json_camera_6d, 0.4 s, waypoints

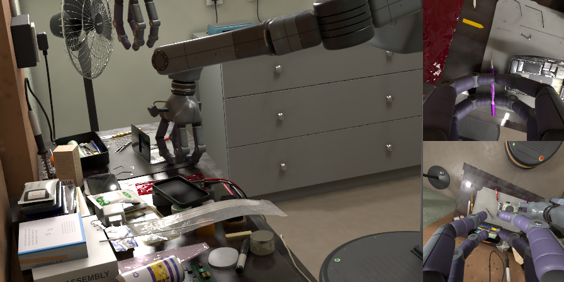R -192 -260 1708, 8 94 32, 63 20 -75, 22, tips 22 -21 176, 22 21 176, -22 20 176, -22 -20 176. L -84 56 1628, -8 97 25, -56 -25 79, 0, tips 22 9 156, 22 -7 155, -22 -12 156, -22 10 156. Camera 564, -8 -95 -32
{"right": {"position": [-0.192, -0.260, 1.708], "rotation": [0.775, -0.259, 0.577, 0.627, 0.202, -0.752], "gripper": 0.022, "thumb": [0.022, -0.021, 0.176], "index": [0.022, 0.021, 0.176], "middle": [-0.022, 0.020, 0.176], "ring": [-0.022, -0.020, 0.176]}, "left": {"position": [-0.084, 0.056, 1.628], "rotation": [-0.827, 0.075, -0.557, -0.557, -0.250, 0.792], "gripper": 0.000, "thumb": [0.022, 0.009, 0.156], "index": [0.022, -0.007, 0.155], "middle": [-0.022, -0.012, 0.156], "ring": [-0.022, 0.010, 0.156]}}

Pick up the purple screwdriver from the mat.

{"right": {"position": [-0.192, -0.260, 1.707], "rotation": [0.775, -0.259, 0.577, 0.627, 0.202, -0.752], "gripper": 0.023, "thumb": [0.022, -0.022, 0.176], "index": [0.022, 0.021, 0.176], "middle": [-0.022, 0.021, 0.176], "ring": [-0.022, -0.020, 0.176]}, "left": {"position": [-0.082, 0.019, 1.605], "rotation": [-0.811, 0.109, -0.575, -0.581, -0.272, 0.767], "gripper": 0.000, "thumb": [0.022, 0.008, 0.155], "index": [0.022, -0.004, 0.154], "middle": [-0.022, -0.007, 0.154], "ring": [-0.022, 0.005, 0.154]}}
